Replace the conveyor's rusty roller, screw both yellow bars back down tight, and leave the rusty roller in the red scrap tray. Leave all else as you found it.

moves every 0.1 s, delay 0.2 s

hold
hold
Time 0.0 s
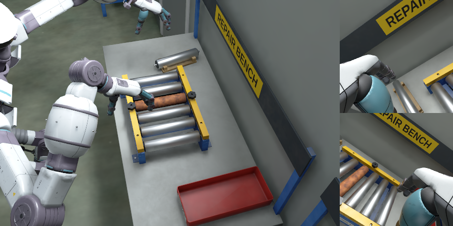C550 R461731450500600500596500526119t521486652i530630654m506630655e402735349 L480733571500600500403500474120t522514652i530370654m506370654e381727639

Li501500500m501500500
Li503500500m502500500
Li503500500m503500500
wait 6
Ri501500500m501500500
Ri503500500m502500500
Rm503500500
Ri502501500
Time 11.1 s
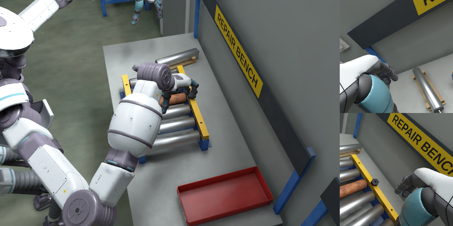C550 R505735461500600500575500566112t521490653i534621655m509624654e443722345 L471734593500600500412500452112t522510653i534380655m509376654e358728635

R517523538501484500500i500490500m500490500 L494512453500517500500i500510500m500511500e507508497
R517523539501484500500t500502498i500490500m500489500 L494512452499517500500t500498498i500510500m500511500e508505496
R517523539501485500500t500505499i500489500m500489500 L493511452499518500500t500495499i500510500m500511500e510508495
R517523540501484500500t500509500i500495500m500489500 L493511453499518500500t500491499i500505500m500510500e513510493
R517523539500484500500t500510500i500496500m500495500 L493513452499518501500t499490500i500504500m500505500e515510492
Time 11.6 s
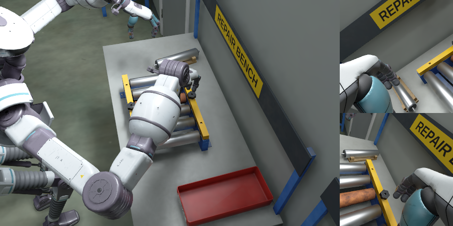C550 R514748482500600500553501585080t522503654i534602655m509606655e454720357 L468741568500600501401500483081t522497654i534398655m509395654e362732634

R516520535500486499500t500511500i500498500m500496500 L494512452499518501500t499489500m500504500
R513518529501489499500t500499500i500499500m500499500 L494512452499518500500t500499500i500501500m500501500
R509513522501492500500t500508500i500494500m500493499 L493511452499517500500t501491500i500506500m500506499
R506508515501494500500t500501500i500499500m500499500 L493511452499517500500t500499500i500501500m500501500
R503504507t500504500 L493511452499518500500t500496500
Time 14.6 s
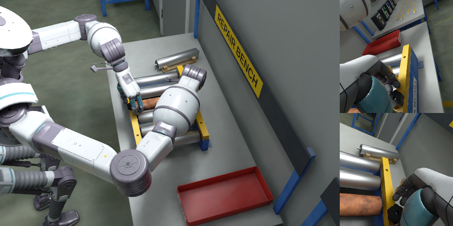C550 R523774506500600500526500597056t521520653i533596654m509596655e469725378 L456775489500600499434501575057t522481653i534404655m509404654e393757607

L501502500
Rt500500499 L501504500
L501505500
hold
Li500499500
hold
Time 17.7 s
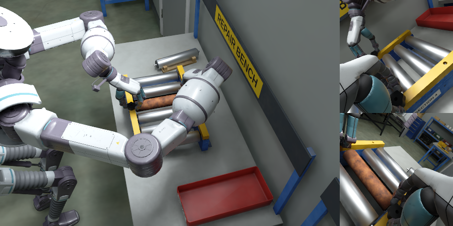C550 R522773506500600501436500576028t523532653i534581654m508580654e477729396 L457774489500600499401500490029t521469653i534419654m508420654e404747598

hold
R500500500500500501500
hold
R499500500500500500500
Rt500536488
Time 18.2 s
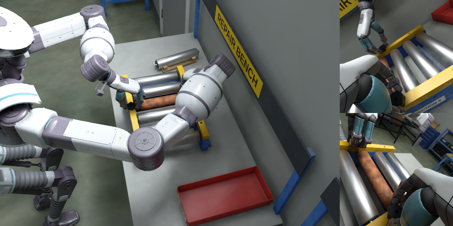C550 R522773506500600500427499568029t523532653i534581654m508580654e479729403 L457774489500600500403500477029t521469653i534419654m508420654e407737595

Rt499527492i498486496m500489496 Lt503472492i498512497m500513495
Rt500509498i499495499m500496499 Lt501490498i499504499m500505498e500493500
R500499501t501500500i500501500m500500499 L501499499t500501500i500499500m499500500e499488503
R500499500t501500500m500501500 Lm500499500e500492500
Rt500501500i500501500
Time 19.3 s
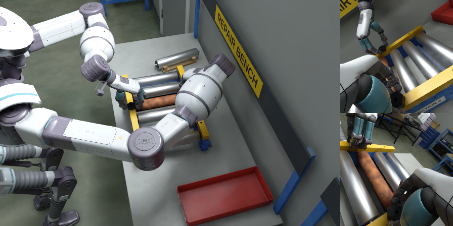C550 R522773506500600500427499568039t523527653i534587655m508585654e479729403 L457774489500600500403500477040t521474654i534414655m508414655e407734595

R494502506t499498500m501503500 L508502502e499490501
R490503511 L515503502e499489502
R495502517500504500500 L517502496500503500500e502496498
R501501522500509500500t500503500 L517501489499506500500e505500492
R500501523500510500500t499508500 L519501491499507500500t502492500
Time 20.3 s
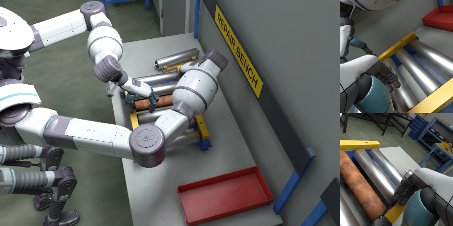C550 R519774517500600499438501579063t513513652i534596655m509596654e480729405 L468774485499600500401499488062t528485654i534404655m509403655e408731593

R491501490501512500500t510499501 L497501514500508499500t489503500
R496501486501512500500t507494501e492498475 L491501511499508499500t491508500
R504501484500512500500t504491501e492496478 L486502506499508500500t495511501e487502517
R510501485500511500500t501489501e493499482 L484502501500508500500t498514501
R516501488501511500500t496486501e495498488 L484501494500508500500t502515502
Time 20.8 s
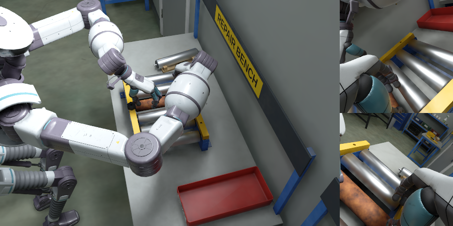C550 R513774516500600500457500590044t526532652i534596655m509596654e477728396 L471774492500600500400500502045t518468652i534404655m509403655e403733601

R520502491501511501500t492485501 L485501488500507500500t505513501
R523501498501511500500t491485501 L490501483500507500500t509509501
R523502505501510500500t488491501 L496502480500507500500t512504501
R520502512500509500500t487499500 L503501481500507500500t514497502
R514503517500509500500t486508500 L509501483499506500500t513490501
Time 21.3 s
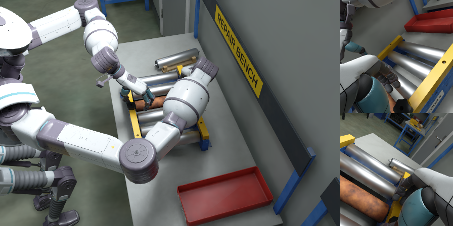C550 R520773511500600500478500597063t535513653i534596655m509596654e475727390 L463774489500600500401500516065t510489652i534404655m509403655e401733603

R506502519501510499500t487515500 L513501489499506500500t508485501
R499502518501511499500t493519500 L515502494500507500500t502483500
R492500514500511500500t501519500 L515500501500507499500t498484500
R488500509500511500500t508516500e497494493 L513500506499508499500t494490499
R486500502501511500500t510509500e495492488 L508500511499508499500
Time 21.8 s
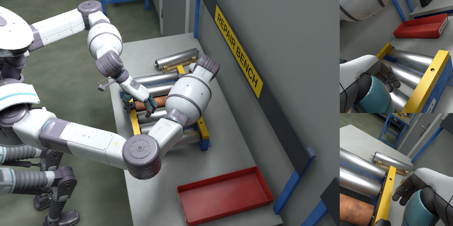C550 R526774518500600500496500600064t509511652i534596655m509596654e476726394 L467774481499600500404499529061t530485654i534404655m509403655e405734598

R487501495501511500500t511502501 L502500514500507499500t491499500
R491502488500512500500t510495502 L496501514500508500500t490505501
R496503483500512500500t510490502 L490502511500508500500t492510501
R504503481500511500500t507484503 L485502507500508500500t495514501
R510503480501511500500t501481502 L482502501500507500500t500517501e491502511
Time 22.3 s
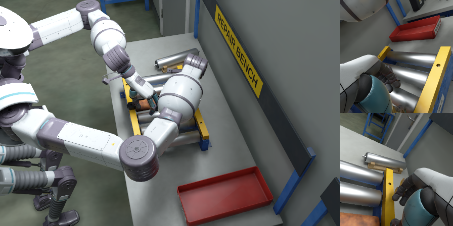C550 R520773519499600500516500599039t519536651i534596655m509596654e474723389 L471774487500600500409500541043t522467652i534404655m509403655e401735603

R516503483501511500500t494480502 L482502493499507500500t504516501e495500506
R521502487500511500500t491482501 L484501488500507500500t508511501e500501500
R524503494500510500500t485491500 L489501483500507500500t511505501e505502494
R524503501500509499500t484501499 L495502481499507501500t512498501e508502491
R519503509500510499500t488510500 L502502481499507501500t510491501
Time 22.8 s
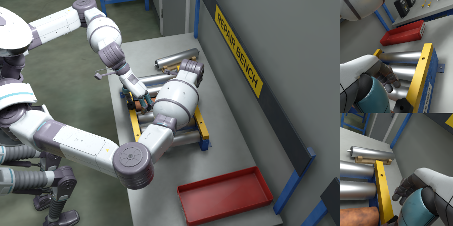C550 R524773512499600500537500593066t535510654i534596655m509596654e471723383 L462774487500600500416500554065t512489652i534404655m509403655e397736607

R512502514500510499500t492516500e505494512 L507502484500506500500t507485501
R505501516501510500500t499518500e504491511 L511501489500507499500t502482501
R499501515501510500500t505518500e504493511 L513500494499507499500t497482500
R497501511500507499500t511513501e502499505 L510500498t494486499
Rt513508501e501500502 L505501502499502500500t492492499
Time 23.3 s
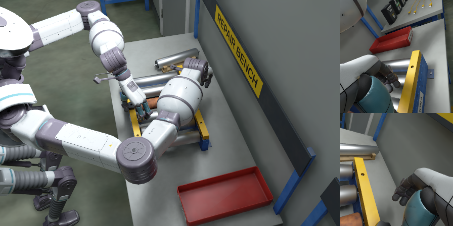C550 R532774514499600500552501585066t510509652i534596655m509596654e473720388 L463774478500600500422499563067t530491654i534404655m509403655e402736601

Rt513501501 L501501502t490497499
Rt512496501 Lt489502500
Rt510493502 Lt489505500
Rt508491502 Lt490508500
Rt506488502 Lt490510500
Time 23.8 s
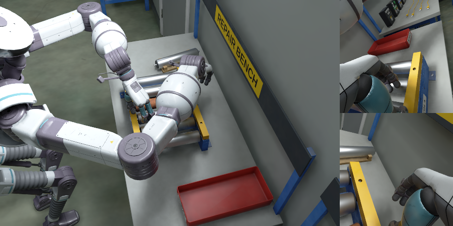C550 R532773518500600500558500582045t520530652i534596655m509596654e474720390 L466774477500600499425500566046t526470652i534404655m509403655e403737601

R495503500500503500500t504486501 L502501504500502500500t491513501
R491503501500507500500t502484501 L506501507500505500500t491515501
R487503499500510500500t501482501 L507501511500507499500t491517500
R485503494500511500500t499480501 L504501515500508499500t491519500
R488503488500511500500t495482501 L498502517500508500500t494521500
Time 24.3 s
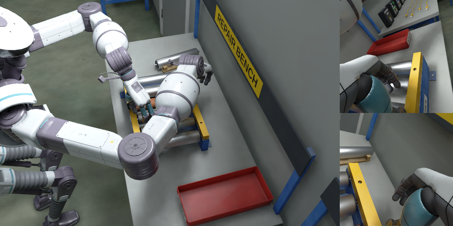C550 R531773518500600500562500579046t526530652i534596655m509596654e474719390 L467774477500600500427500568046t522470653i534404655m509403655e403737600

R494502483500511499500t492485500 L492503515499508500500t500521501
R499500480500510499500t492492500 L486502510499508500500t505516501
R505500480500510500500t491497499 L483501505500507500500t507508501
R511500482500511500500t491502499e496498492 L483500499500507500500t508502500e495499505
R516501486500511500500t492506499e498496497 L484500494500507500500t507496500
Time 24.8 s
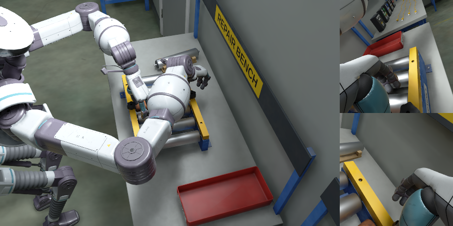C550 R526774514500600500575500566066t528510654i534596655m509596654e472719384 L467774484500600499437501577064t512488652i534404655m509403655e399740606

R519500491500510500500t493511500 L487500490500506500500t507493501
R519500498499510500500t496516500 L491500485500506501500t507490501
R517501505499510500500t500517500 L497500483500507501500t506486501
R513501510500511500500t506517500 L503501483500507500500t503482500
R506500514500512500500t511515501 L509501486500507500500t498480499
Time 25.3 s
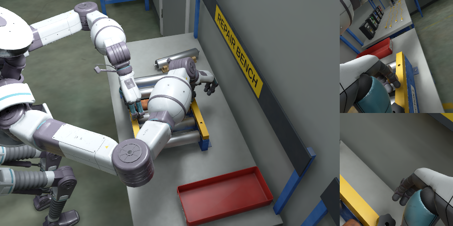C550 R532774506499600501587500550069t515507652i534596655m509596654e471718384 L458774482501600500447501585072t520495653i534404655m509403655e398740606

R499501515500512499500t513509501 L514501492500507500500t494483499
R493503513500511499500t513501501 L515500499499508500500t493491499
R487503508499511500500t511494502 L514500505499508500500t491497500
R484502501499512500500t506489502e501494505 L510501510500508500500t490504500
R484502494499511499500t501487502 L505502514500507500500t492509501
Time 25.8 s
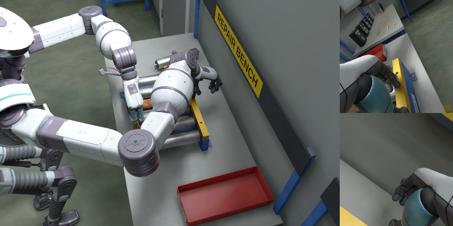C550 R536773511499600501595500532043t519533652i534596655m509596654e475717392 L461774475500600500459500591049t529473653i534404655m509403655e404742599

R486501487500511499500t497488501 L500502516500507500500t496512501
R489501483500511500500t494491500 L493502515500507500500t500515502e492503509
R489499484499508500500t492494499 L487502512500507500500t504515502e491504510
R483497490499504500500t491499499 L483501509500507500500t508510501e491504510
R483496495t493503499 L483500510500505500500t511504501e490503511
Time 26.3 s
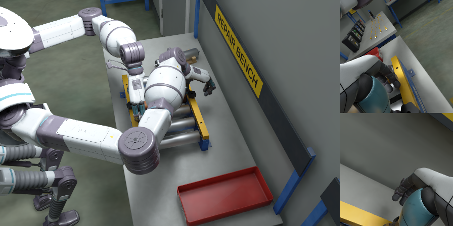C550 R528774509500600501600500509060t530516654i534596655m509596654e475716392 L464774481500600500473500596052t513476652i534404655m509403655e402744601

Rt497504500 L488498515t510498500e489501512
R498500500t500504500 L494497516t506495500e489501512
R500501501 L499498510t500495500e495500506
L501500503500500501500t498496500e499499502
Lt498497500
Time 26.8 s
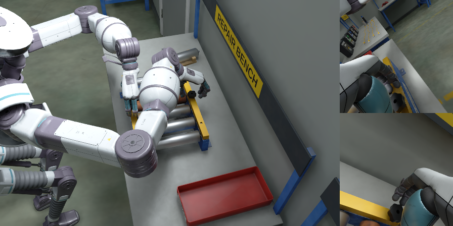C550 R522773505500600500600500506058t520518653i534596655m509596654e473715389 L457773488501600500480500598061t524485653i534404655m509403655e396745607

Lt499498500
hold
hold
hold
R500500501
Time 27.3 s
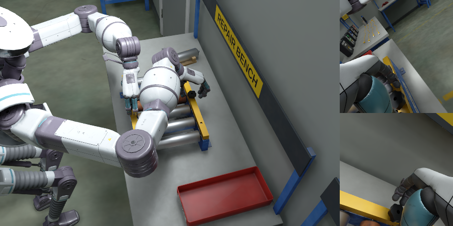C550 R522773506500600500600500506057t521519653i534596655m509596654e473715389 L457773489500600500480500598057t522481653i534404655m509403655e396745608

hold
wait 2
R500501500t500503500i500497500m500497500 Lt500497500i500503500m500503500
Rt500505500i500495500m500495500 L500501500t500495500i500505500m500505500
R500501500i500495500 Li500505500m500505500
Rt500504500i500495500m500495500 Lt500496500i500505500m500505500
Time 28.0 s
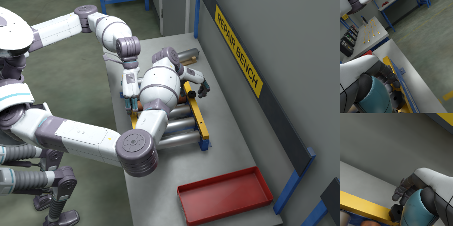C550 R522773506500600500600500506055t521520653i534595655m509596654e474715390 L457773489500600500480500598056t522480653i534405655m509404655e396745608

Rt500503500i500495500m500495500 Lt499496500i500505500m500505500
Rt500503500i500495500m500495500 Lt499496500i500505500m500505500
Rt500504500i500495500m500495500 Lt500496500i500505500m500505500
Ri500495500m500495500 Lt500496500i500505500m500505500
Rt500504500i500495500m500495500 Lt500495500i500505500m500505500
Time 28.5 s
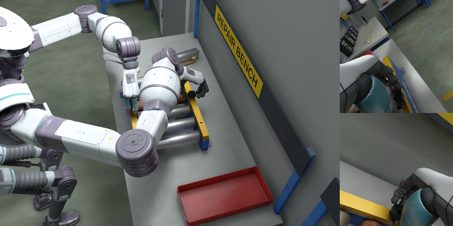C550 R522773506500600500600500506042t521525653i534587655m509588654e474715390 L457774489500600500480500598042t521474653i534412655m509412655e396745608

Rt500504500i500495500m500501500 Lt500495500i500505500m500505500
Rt500499500i500495500m500501500 Lt500499500i500501500m500501500
R499500500500498500500t500501500i500499500m500498500 L500500500500498500500t501486497i499506498m500506498
R500500500500486500500t501513497i499494498m499492498 L500500500500486500500t503472492i498513496m499512495
R500501499500472500500t502521495i498490497m499488496e490505476 L500500500500473500500t504463487i497518494m499516493
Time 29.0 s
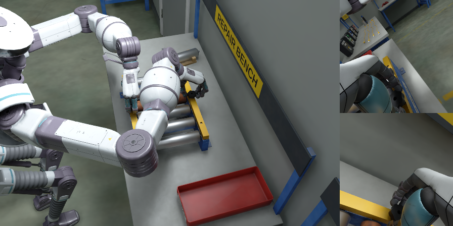C550 R522773506500600500600500506033t521529653i534580655m509585655e474715390 L457773489500600500480500598033t521470654i534418655m509418655e396745608

R499500498501466500500t502518496i499492498m499491497 L499500500500467500500m499516493
R500500499501466500500t502521495i499491497m500489496 L500500500500466499500t504464487i497519494m499517493
R501501499501466500500t502524493i498489496m500488495 L500501499500466499500t504465488
R501500499501466500500t502527492i498487496m500486495e493505486 L500500500499466500500e502493500
R501500499501466500500t502531490i498486495m499485494 L500500500500466500500e508489493
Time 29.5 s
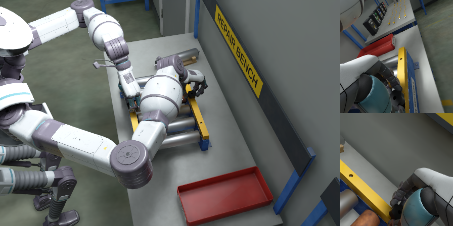C550 R522773506500600499586501550029t522531653i534579655m509583655e470718380 L457774489500600500438500579028t521467653i534419655m508419654e393738612

R502500499501465500500t503534489i498485495m499483494 L500500499501466500500
R502500499501465501500i497485495 L501500499501465500500
R502501500501466501500 L501501500500465500500e519488479
R502501500501466500500m499483493 L501501500500466500500
R502500500500466500500e510506518 L500501499501466500500
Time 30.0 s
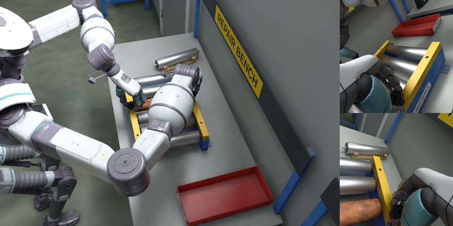C550 R522773506500600500538500593028t522532653i534578654m509582654e468721377 L457773489500600499403500525028t521467653i534419655m508419654e398733607

R502500501500465501500 L500500499502466501500e523477469
R502501501500465501500 L501500499502466501500e520455468
R502501501500466500500t500535488m499485494 L501501499501466501500e516441464
R502501501500466500500 L500500499501466501500e512440462
R502501502500465500500 L500501499501466501500e509441459
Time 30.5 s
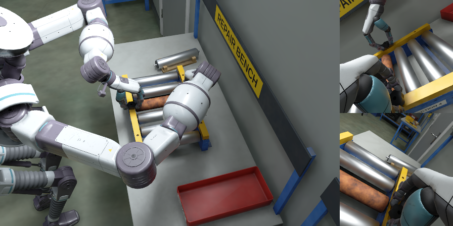C550 R522773506500600500481500598028t523531653i534578654m509581654e473725386 L457774489500600498405500468028t521467653i534419655m508420654e408721593

R502500502500467500500 L501500499501468501500e506446458
R502497502499480500500 L500497499501480502500e501461472
R502494503499493500500t499534488 L500494499e498477486
R501494503 L500495500e498489494
Le499495498
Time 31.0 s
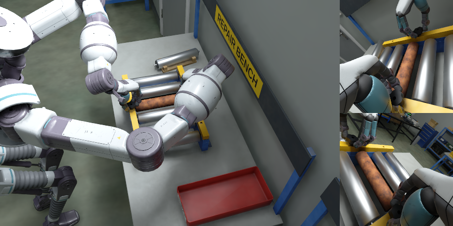C550 R522773505500600501427500569028t524532653i534579654m508581654e479727401 L457773489501600499442500418028t520467653i534419655m508419654e412693575

R501498503 L500500500500500500500
Rt498533488m500484493
hold
L500500500
R501497503 L500499500
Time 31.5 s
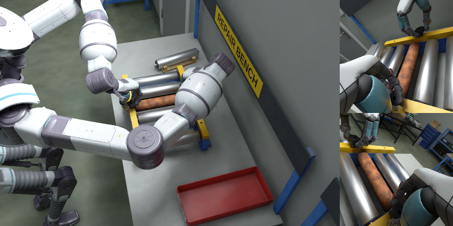C550 R522771505500600500426500568028t523532653i534579654m508582655e479726402 L457772489500600500443500418028t520467653i534419655m508419654e411690574

R501491502 L500493500
R501485501501502500500 L500486503500501500500
R503482494500505500500 L499484511500504500500
R506484483500509500500 L499486522500508500500
R509484474500514500500 L499489534500512500500e475496540
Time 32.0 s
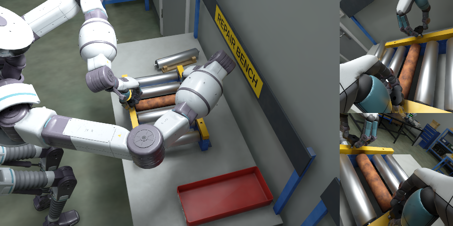C550 R522768506500600500427500569028t519533652i534578654m508583655e479725402 L457769489500600500442500418028t520467653i534419655m508419654e410689574

R511486467500517500500e487495466 L498491543500515500500e466498552
R512488463500518500500t504526492i498489496m500483493e485495464 L498495549500517500500e460503557
R513490463501519500500t504525493m500484494e484498464 L498498551500518500500e456508558
R513494463500519500500t505529491i498488496m500482493e483500466 L498502552499519500500e452514556
R514497462500519500500t505533489i498486495m499481492e483501468 L499505552499519500500e449518554
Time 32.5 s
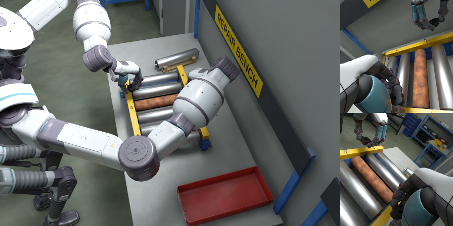C550 R528760491500600500448500585028t517533652i533578654m509584655e474722388 L456763509500600500425500434028t520467653i534419655m508419654e395687597

R514499461500518500500e482502469 L498510552500518500500e449522549
R513501461500518500500t506533489e482502470 L498514551500518499500e448525544
R513504462500519500500t506530491i498488496m499482493e481504471 L498520548500518500500e450528539
R513507463500519500500t505524493i498491497m499485494e481505472 L499525546500517500500e452528534
R513512463500519500500t505528492i498489497m499483494e481506474 L500533541499516500500e458529527
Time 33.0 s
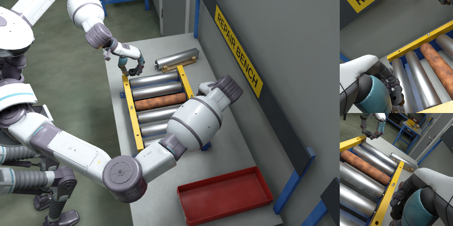C550 R534759472500600500477500597028t517532652i534577654m509584655e464723370 L456766534500600500408500462028t520467653i534419655m508419654e368698625

R513517463500519500500t505527492m499484494e481506475 L500539535499515499500e465531521
R513523464500519500500t504523494i499491497m500486494 L500543526500513499500e476529516
R512528466500518500500e489506486 L500545518500511500500e485527510
R510537469500518499500t504526492i498489496m499484494 L500541510500508500500e492523506
R508543475500518499500t504525493i498490497m499486495 L500533504500505500500e498519503
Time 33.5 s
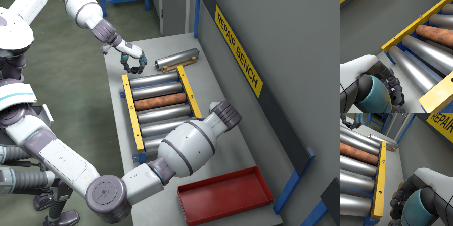C550 R542767450499600500518500598028t519532652i534578654m509584655e454727356 L455786557500600500400500494028t520467653i534419655m508419654e348713638

R505549481500516499500t504529491i498489496m499484494 L499525500e502515501
R504549488500514499500t504532490i498487496m499483493 L500515500e502509500
R502541494500510499500t504534489i498486495m499482493 L500507500e501503500
R501533498500506500500
R500525500
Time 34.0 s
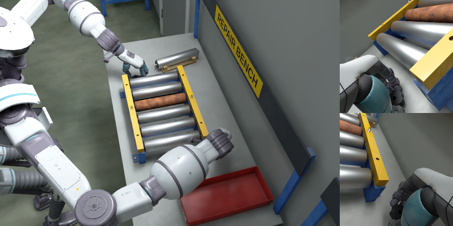C550 R546790438499600500547500588028t520532653i534578654m509583654e446732347 L455802560500600500400500503028t520468653i534419655m508419654e346723640

R500517501t504527492i498489497m500485494
R500509501t503523494i498491498m500487495
hold
Rt504526492i498489496m500485494 Lt506465487i497520493
Rt504530490i498487495m500483493
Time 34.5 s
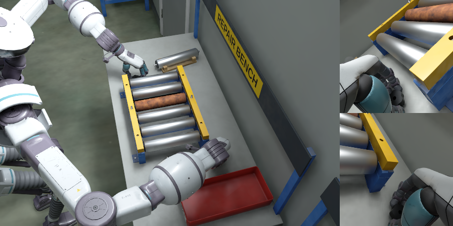C550 R547801437499600500552500585028t520532653i534578654m509583654e445734347 L455802560500600500400500503028t520467653i534419655m508419654e346722640

Rt503524493i498490497m499487495 Lt504473492i498515496m500513496
Rt501508499i499497500m499495499 Lt501491498i499505499m500504499
Rt500499500i500501500m499500500 L500503500500500500500t500501500i500499500m500500499
R500503500500500500500i500501500m500501500 Lm500500499
Rt500499500i500501500 Li500499500m500499500
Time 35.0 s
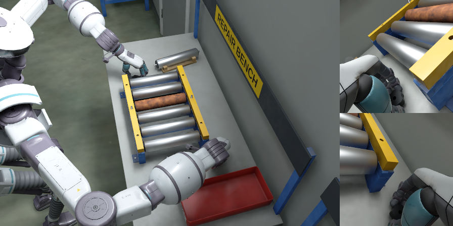C550 R547801437499600500552500585029t520532653i534578654m508583654e445734347 L454802560500600500400500503029t520468653i534419655m508419655e346723640

Rt500499500i500501500m500501500 Lt500501500i500499500
R500501500t500497500i500503500m500503500 L501501500t500503500i500497500m500498500
R501492500t501493500i500510500m501507500 L501491500t500506500i500493500m500493500
R501481501500501500500t502491501i499515500m501511500e500493499 L500477500t501503500i500496500m501496500
R499470502500502500500t501495500i500510500m501506500 L499461496500499500500t501502500i500496500m501496500
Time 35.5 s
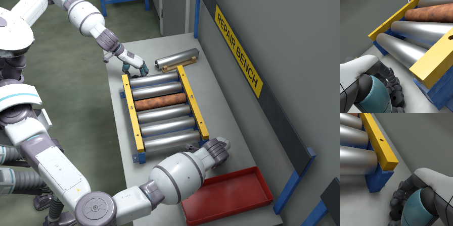C550 R546801437499600500552500585034t520529653i534580654m508586654e445734347 L454802560500600500400500503034t520470653i534416655m508417655e346723640

R497464505500504499500t501502500i499500500m500497500e498496499 L499451491500498500500i500499500e501472496
R495462512500507500500t500505500i500496500e499495499 L500451482500497500500e508470492
R493461521500510500500 L501454473500496500500e517471488
R490462530500511500500 L502462464500495501500e526474485
R487467537500512500500 L502468457500495501500e533473480
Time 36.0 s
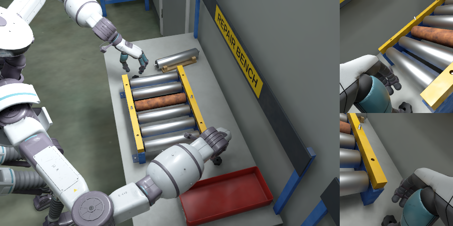C550 R546788439500600500556500583047t521524653i533591654m509592655e444731346 L454784558500600499400500501043t521474653i534411655m509411655e346711638

R486473542500513500500 L502476451500496500500e538476476
R485478544500514500500 L501482448500495500500e541477472
R485482546500514500500 L501489447500495500500e544481468
R484485547500514500500 L502492446500495500500e545482464
R483489548500514501500 L502496446500495500500e545485461
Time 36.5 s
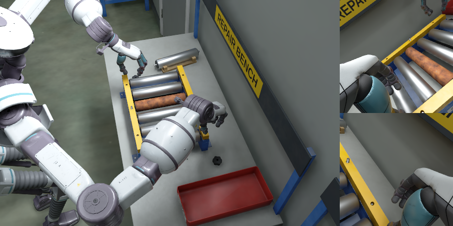C550 R538769460500600500575500566042t521527653i534589654m509589654e450727352 L455765532500600499400500491043t521474653i534411655m509410655e365697626

R483491548500514500500 L502499446500495500500e544487458
R483494548500515500500 L502502447500495500500e542489456
R483496548500514500500 L501503450500496500500e538492456
R484499546500513500500 L501504459500497500500e530496464
R486501541500512500500 L501504471500497500500e521498474
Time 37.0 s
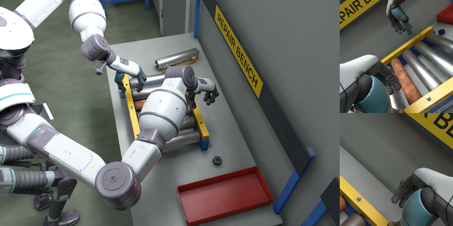C550 R530763483500600500589500545042t521527653i534589654m509589654e462721367 L457763505500600499402500482043t521474653i534411655m509410655e389689605

R489504531500509500500 L500502486e510498486
R492506521500506500500
R496504510500503500500
R499501503 L500500500t500499500
hold
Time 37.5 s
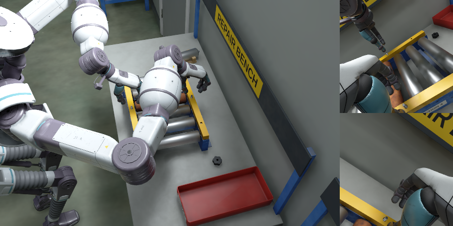C550 R522764505499600500597501524042t521527653i534589654m509589654e472717385 L457765489500600500403500477043t521474653i534411655m509410655e399687592

hold
L500500500
hold
R500506499 L500506500
R501516498 L500516500
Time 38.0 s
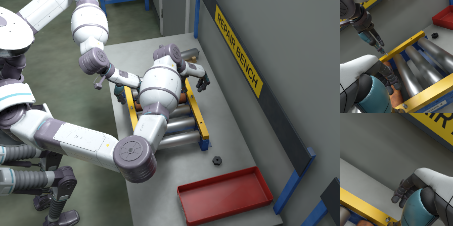C550 R522764506499600500597501523042t521527653i534589654m509589654e472717385 L457765489500600500403500477043t521473653i534411655m509410655e398687592

R502526498500500499500 L501525501
R502532498e500509497 L501530501500500499500e507515500
R502530499 L500528500e507514498
R501521499 L500520500e505510499
R499512499 L500511501
